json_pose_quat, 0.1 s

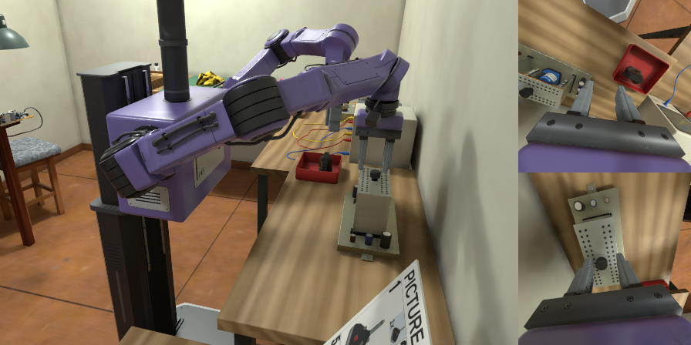R 528 10 984, 0 1 -100, -100 0 0, 43. L 414 181 1020, 0 0 -100, -27 96 0, 42. Base. Camera 492 -858 1329, -24 88 -41, 96 27 1
{"right": {"position": [0.528, 0.010, 0.984], "rotation": [0.005, -0.706, 0.708, 0.002], "gripper": 0.043}, "left": {"position": [0.414, 0.181, 1.020], "rotation": [0.001, 0.136, -0.991, 0.001], "gripper": 0.042}, "base": [0.000, 0.000, 0.000]}

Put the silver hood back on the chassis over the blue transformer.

{"right": {"position": [0.491, -0.039, 1.001], "rotation": [0.004, -0.706, 0.709, 0.004]}, "left": {"position": [0.414, 0.180, 1.021], "rotation": [0.000, 0.136, -0.991, 0.001]}}
